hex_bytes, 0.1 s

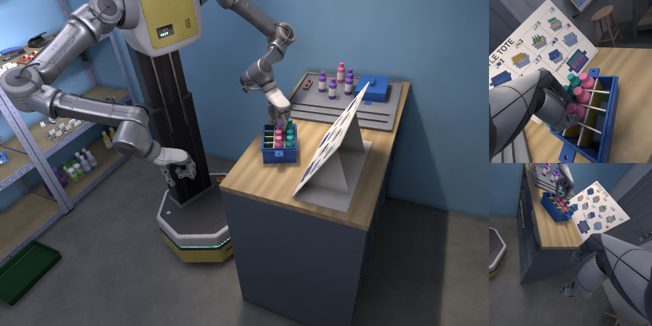R -278 719 846, 0 100 0, 93 0 37, 31, tips 13 18 134, 16 83 135, 7 47 80, -11 44 71. L 60 776 1190, 0 100 0, -64 0 77, 11, tips 16 -32 133, 16 -69 135, 7 -49 68, -11 -46 60. Base. Camera 1700, -7 62 78, 99 11 0

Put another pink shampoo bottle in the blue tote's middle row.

800800800800800800B36800800800800800800800800800800800800800800800800800800E1F7FA8148058007ED7FF800800800800800800800800800
